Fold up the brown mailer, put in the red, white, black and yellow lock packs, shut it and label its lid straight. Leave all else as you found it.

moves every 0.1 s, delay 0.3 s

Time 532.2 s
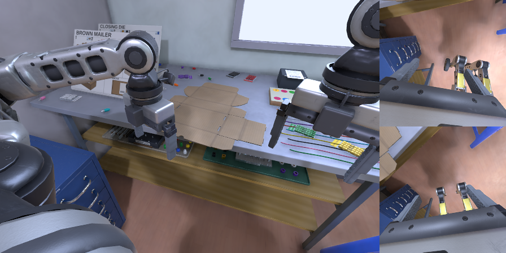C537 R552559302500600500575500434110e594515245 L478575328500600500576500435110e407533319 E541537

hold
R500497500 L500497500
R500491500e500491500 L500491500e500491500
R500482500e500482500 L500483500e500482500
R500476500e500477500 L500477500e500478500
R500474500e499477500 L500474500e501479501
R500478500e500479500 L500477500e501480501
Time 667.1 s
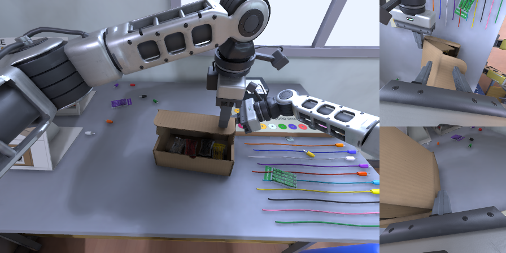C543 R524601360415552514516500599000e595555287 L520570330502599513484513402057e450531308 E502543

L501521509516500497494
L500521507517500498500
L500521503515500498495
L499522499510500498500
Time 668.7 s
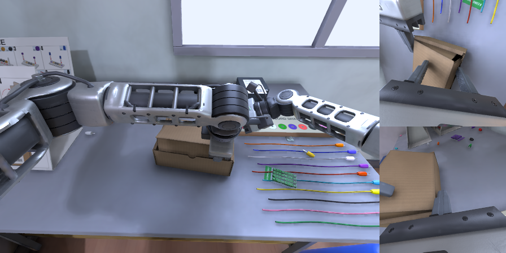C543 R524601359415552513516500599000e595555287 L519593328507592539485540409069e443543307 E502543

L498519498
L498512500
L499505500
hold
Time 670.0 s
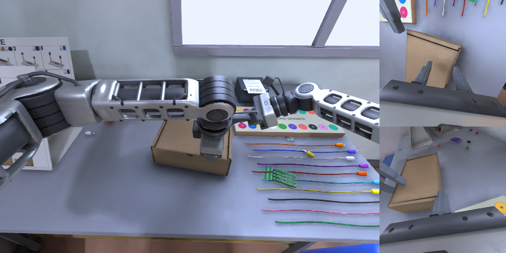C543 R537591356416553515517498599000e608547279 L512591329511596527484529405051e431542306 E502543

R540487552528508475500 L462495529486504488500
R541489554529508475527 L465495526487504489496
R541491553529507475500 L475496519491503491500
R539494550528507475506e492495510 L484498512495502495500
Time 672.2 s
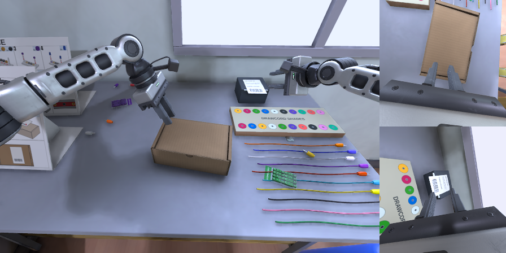C543 R573579394471552580501417555035e607538281 L485586349541591492480500402026e415545300 E502543

R496525514508500500500
R496517515504500499500
R496511516
R496507515
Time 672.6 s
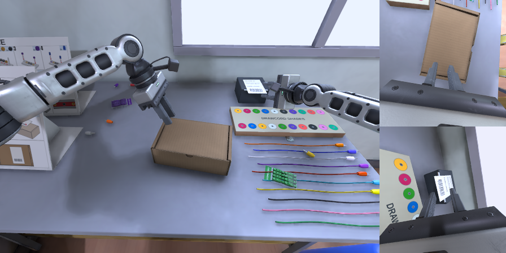C543 R571592400471541586501410543035e601551284 L485586349541591492480500402026e415545300 E502543

R496505511500500500473
R498498506
R500494502
R500494501
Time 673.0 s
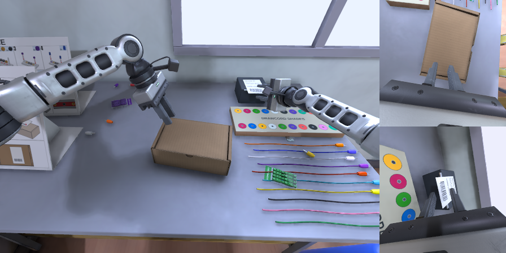C543 R569596406470541587501410543024e592558288 L485586349541591492480500402026e415545300 E502543

hold
R500499500
R500499500500500500495
hold
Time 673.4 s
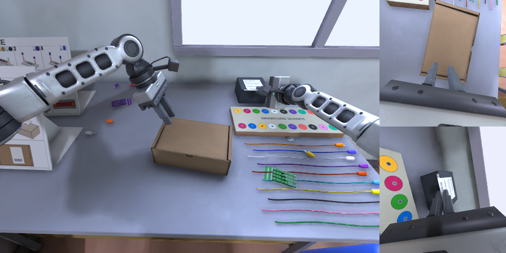C543 R569594406471541587501410543005e592557288 L485586349541591492480500402026e415545300 E502543

hold
hold
R500499500
R500494501
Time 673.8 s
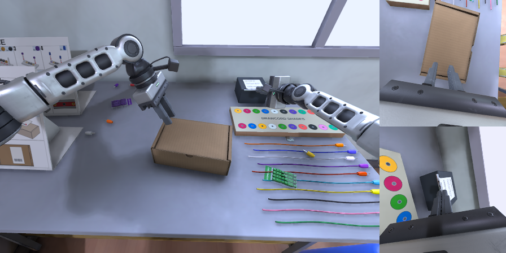C543 R569594406471541587501410543000e592556288 L485586349541591492480500402026e415545300 E502543

R500488503
R500481505
R500477506
R500469505e505479503
R501466503e507477503
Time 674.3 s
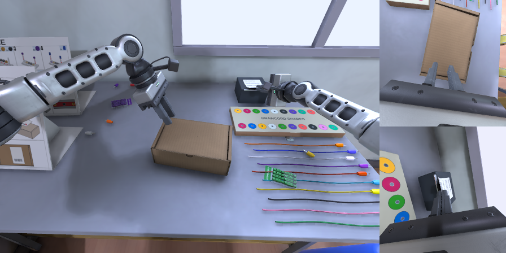C543 R569590407471541587501410543000e592554289 L485586349541591492480500402026e415545300 E502543

R501471503e505481500
R500482502
R500491501
hold
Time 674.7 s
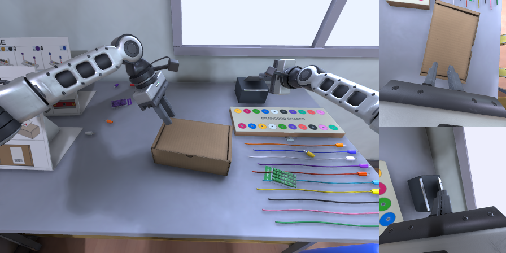C543 R570577409471540587501409543000e594545290 L485586349541591492480500402026e415546300 E502543

hold
hold
R495500494501501500500
R489500488
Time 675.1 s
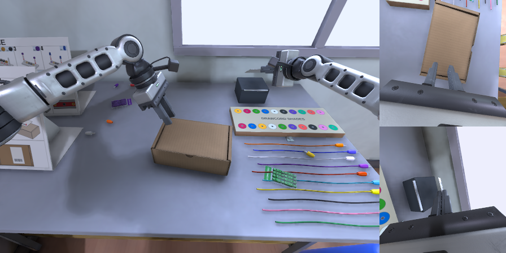C543 R570574409471541586501410543000e594544291 L485586349541591492480500402026e415546300 E502543

R486501483500501500500e515487492
R484502481499502500500e514494490
R483501480
R482501479500502501500
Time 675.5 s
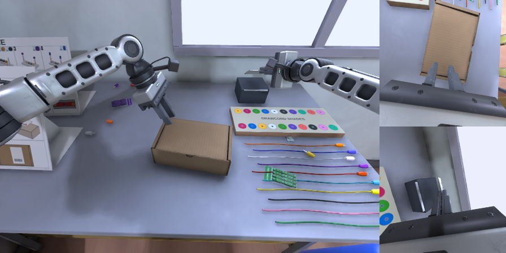C543 R567574406472540587501409542000e599540288 L485586349541591492480500402026e415546300 E502543

R476502472500503501500e511525484
R469501463500504500500e509528484
R466499458500504500500
R464499457501504500500
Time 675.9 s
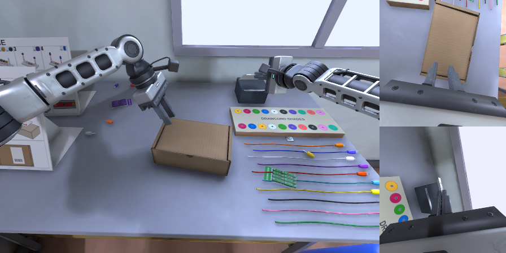C543 R559575397474541588502410543000e604546283 L485586349541591492480500402026e415546300 E502543

R464501457501504500500
R463501457500504500500
R463501457500504500500
R463502457500503500500
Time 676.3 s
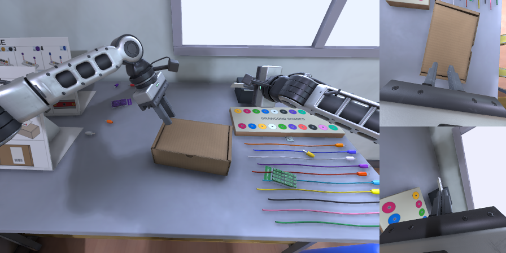C543 R544575378480540589505409542000e606555278 L485586349541591492480500402026e415546300 E502543

R465502459499503500500
R468502462
R471502466500501499500
R473502469e481510509
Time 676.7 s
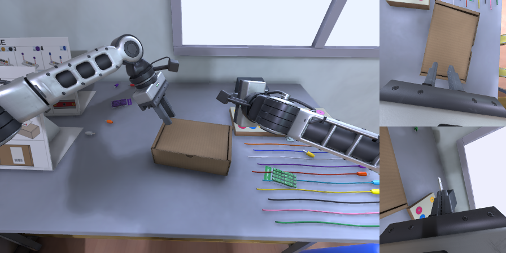C543 R528575359484540590508409541000e600562279 L485586349541591492480500402026e415546300 E502543

R474502470e480509509
R475501471e478510508
R479501476
R485501483
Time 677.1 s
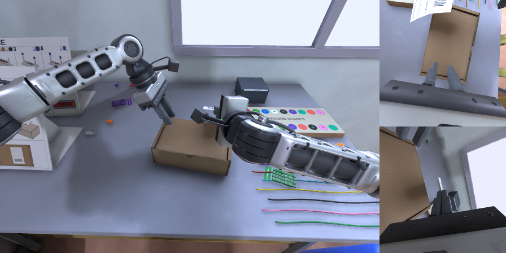C543 R516576345486540591508409541000e592567282 L485586349541591492480500402026e415545300 E502543

R493500491
hold
R500500500
hold
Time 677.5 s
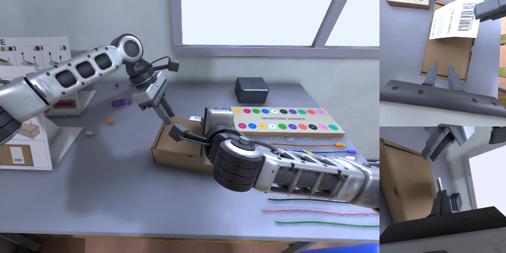C543 R508576335486540591508409541000e586570284 L485586349541591492480500402026e415545300 E502543

hold
hold
hold
R500499500
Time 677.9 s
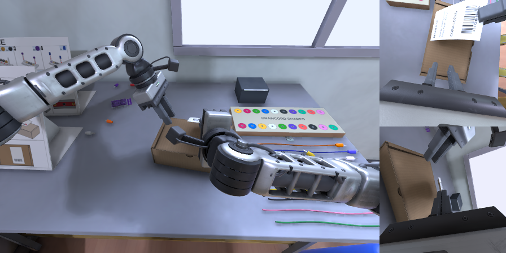C543 R508576335486540591508409541000e586570284 L485586349541591492480500402026e415545300 E502543

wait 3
R500506500
R500512500
R500516500
R500519499 L501500500
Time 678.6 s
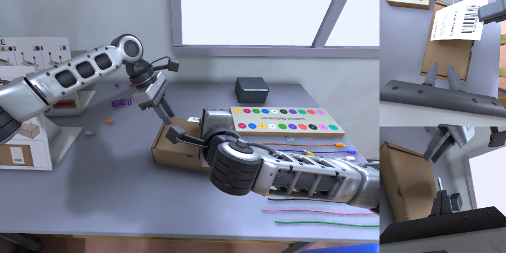C543 R508576335486540591508409541000e586570284 L485586349541591492480500402026e415545300 E502543

R500520497 L507501499
R499520494 L517503498
R498519493 L532506497
R498519493 L543508496500499500500
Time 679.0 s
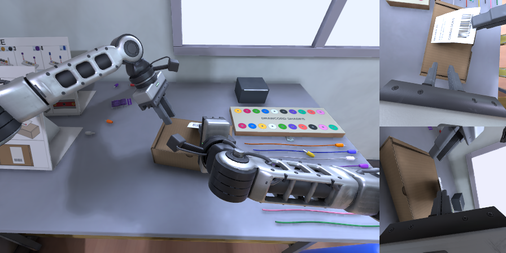C543 R508583335486540591508409541000e587574281 L486586349541591492480500402026e416546301 E502543

R499517494 L544509495
R499513496e501502497 L536510495e526501506
R500508498 L523513497
L510516499
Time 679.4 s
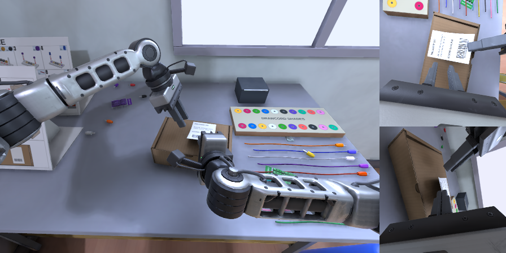C543 R507592332486540591508409541000e586577278 L500589348541591492480500402026e427547304 E502543

R500501499 L503516500
R500499500 L500513500
R500496501 L500510500
R500493502500500500515
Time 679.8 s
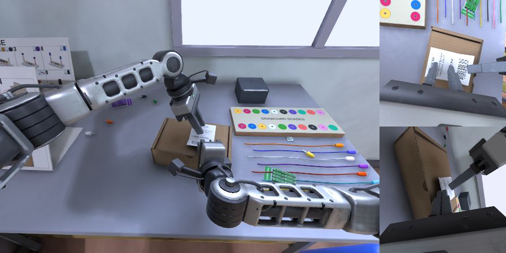C543 R507595331486540591508409541000e587578278 L509595347541591492481500402026e431550304 E502543

R500492503
hold
hold
hold
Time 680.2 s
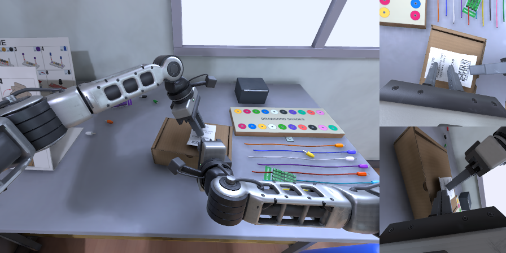C543 R508593332486540591508409541016e587577278 L509596347542590493481501402025e431550305 E502543

hold
R500501500
R499500496
R498499490
R498498486
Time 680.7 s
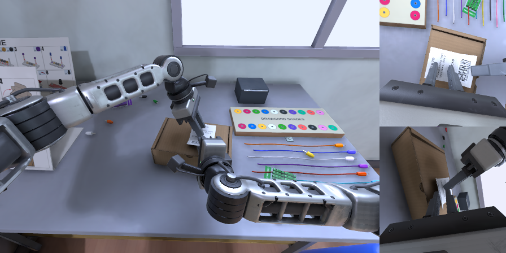C543 R507593332486540591508409541015e587577279 L509596347542590493481502402025e431550305 E502543

R497498484
R497498485
R499498488499501500500
R506495493498505498500
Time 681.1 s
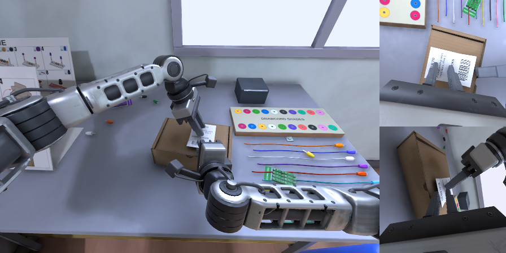C543 R506592327486540591508409541015e585579278 L509596347542590493481502402025e431550305 E502543

R515490499496510496500
R527484503492515493500
R536480504489518492500e488499508
R543483508486514494500e499504497
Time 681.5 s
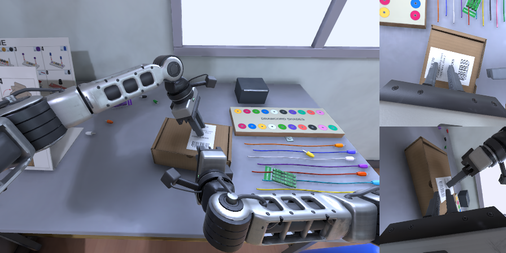C543 R508590322492542590508410543015e582580278 L509596347542590493481502402025e431550305 E502543

R549489514483508499500e519499491
R553492518481503502500e533490490 L500505499
R553492519482501503530 L500499499
R551493515484500503500 L499491496
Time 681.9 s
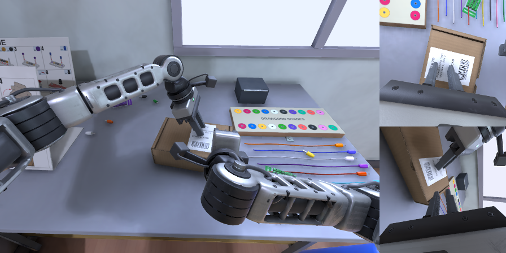C543 R524582325514557581511418556015e584580278 L509596347542590493481502402025e431550305 E503543

R550494508487500503540 L498484490499500500500
R541495503490500502515e534478486 L496486482
R529497501494500501500e528476490 L495496477
R516498501497500500500e518483494 L496507481
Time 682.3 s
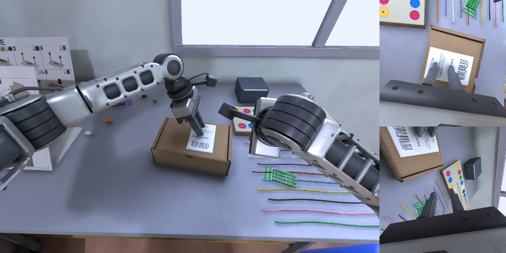C543 R547579331512577563515436575056e599573272 L509593346542591492481500402026e429549304 E502543

L498514489
L499515496
L500513499
L500509500
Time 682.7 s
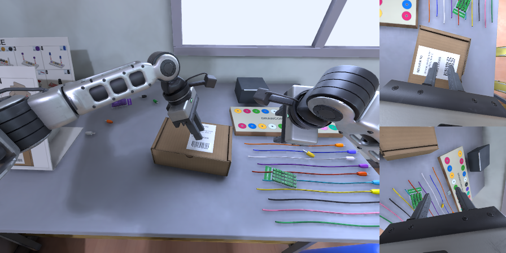C543 R558577332511582556515442580060e607566269 L507593338541591492481500402026e424551303 E502543

hold
L500502500
L500494500499500501503
L493481501499497501500
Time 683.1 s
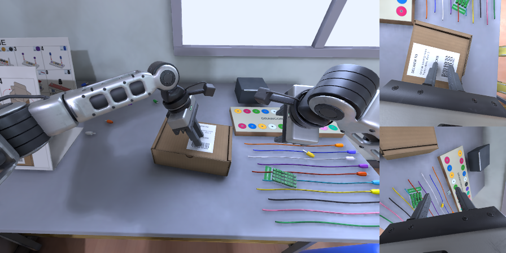C543 R557577332511582556515442580060e607566269 L507596337542590492481501402025e424552302 E502543

L482468502500492501503e484481500
L466470504499486502500
L453481506498480504504
L445489508498476504500
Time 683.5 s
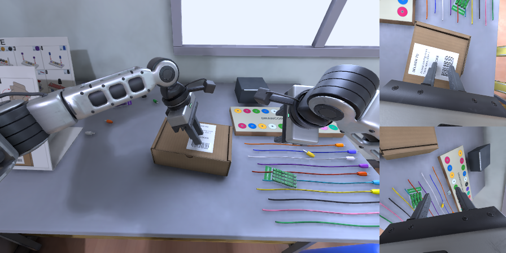C543 R557578332511582556515443580060e607566269 L505590337541591493484500401031e420548302 E502543

L443490508498476504503
L444490507498477504500
L446491507498477504500e470489480
L455493506498481504500e477488484
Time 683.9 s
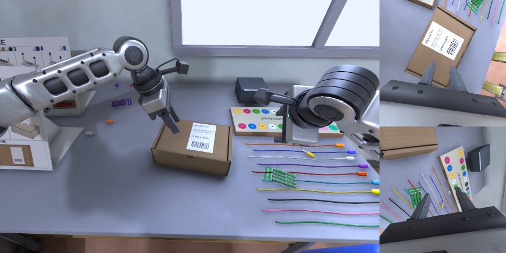C543 R557578332511582556515442580060e607566269 L484582340537593503515498401038e404544295 E502543

L470495504499488503500e486494489
L484497502499493501500e493498494
L494499501499497501503
hold
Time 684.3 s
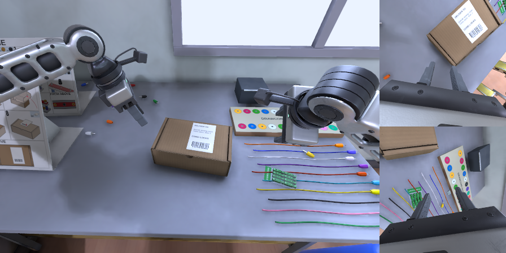C543 R557577332511582556515442580060e607566269 L463578343530595511545497411038e394539288 E502543

hold
hold
hold
hold
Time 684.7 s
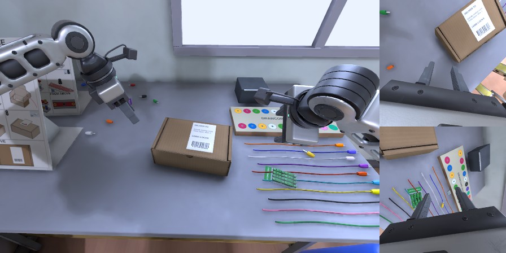C543 R557577332511582556515443580060e607566269 L460578343528595512548496413041e394539288 E502543

hold
hold
hold
hold
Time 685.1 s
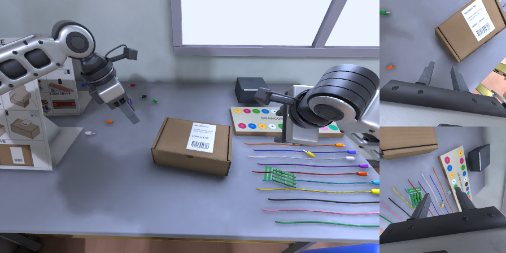C543 R557577332511582556515442580060e607566269 L460578343528595512548496412041e394539288 E502543

hold
hold
hold
hold
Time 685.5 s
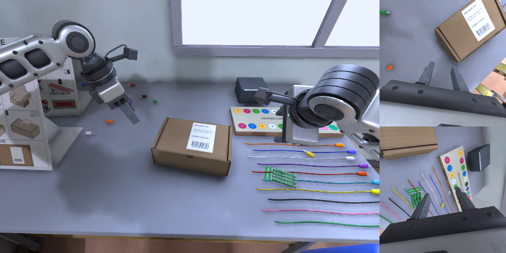C543 R557577332511582556515442580060e607566269 L460578343528595512548496412041e394539288 E502543

done
